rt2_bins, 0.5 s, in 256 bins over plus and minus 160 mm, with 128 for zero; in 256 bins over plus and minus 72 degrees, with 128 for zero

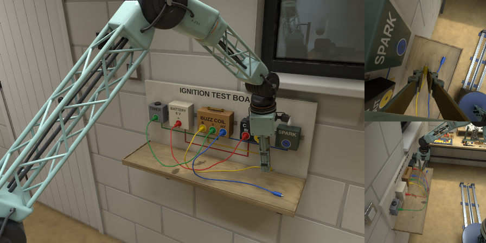R 826 -409 87, 12 -8 -99, -98 -17 -10, 13. Camera -186 -646 706, 79 47 -39, 50 -86 -3

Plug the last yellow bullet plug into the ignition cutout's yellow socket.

0 124 145 159 128 132 185 255
